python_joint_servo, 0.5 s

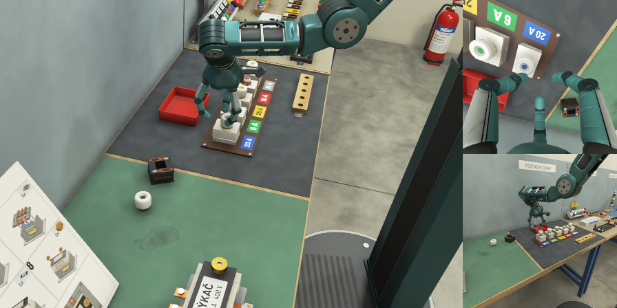R joints -5 26 61 -37 -103 -68, 493 -30 105, 0 0 -100, 34 94 0, 47, tips 0 -32 152, 28 16 152, -28 16 153. Torso joints 827. Base. Camera 489 932 749, -3 -78 -62, -100 -3 8
arm.servo_j([-0.084, 0.449, 1.061, -0.641, -1.795, -1.189])
arm.gripper.move(0.047)
arm.move_thumb(0.000, -0.032, 0.152)
arm.move_index(0.028, 0.016, 0.152)
arm.move_middle(-0.028, 0.016, 0.153)
torso.move(0.827)
base.move(0.000, 0.000, 0.000)

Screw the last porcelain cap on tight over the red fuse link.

arm.servo_j([-0.265, 0.434, 1.047, -0.673, -1.237, -1.843])
arm.gripper.move(0.048)
base.move(0.000, 0.000, 0.001)
